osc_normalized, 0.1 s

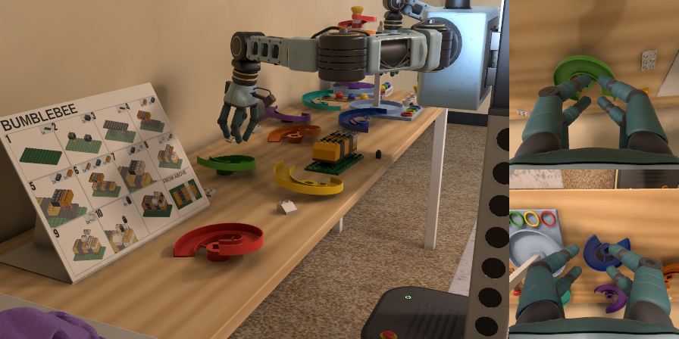R 308 -394 189, 2 1 -100, 0 100 1, 40, tips 18 -28 131, 19 28 131, -19 27 131, -19 -27 131. L 497 335 117, 18 -4 -98, 18 98 -1, 9, tips 18 13 131, 19 -12 131, -19 -12 131, -19 13 131. Base. Camera -190 1655 492, 42 -86 -30, -90 -44 0

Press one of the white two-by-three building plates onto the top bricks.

[0.000, 0.000, 0.000, 0.000, 0.000, 0.000, 0.30, 0.000, 0.000, 0.000, 0.000, 0.000, 0.000, 0.000, 0.000, 0.000, 0.000, 0.000, 0.000, 0.052, 0.145, -0.028, -0.006, -0.008, 0.108, 0.84, 0.000, 0.000, 0.000, 0.000, 0.000, 0.000, 0.000, 0.000, 0.000, 0.000, 0.000, 0.000, 0.000, 0.000, 0.000]
